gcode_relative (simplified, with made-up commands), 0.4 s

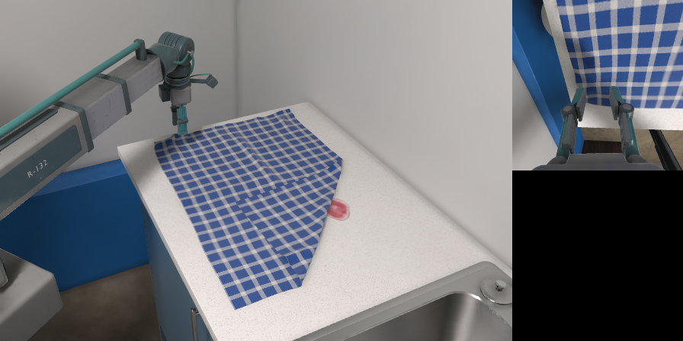R 749 34 983, 6 8 -100, -61 -79 -10, 36. Base. Camera -268 -745 1726, 72 38 -58, 47 -88 1

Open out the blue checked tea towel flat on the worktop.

G91 G1 X-34.1 Y-78.0 Z9.9 A-2.4 B1.7 C1.4 S36.4
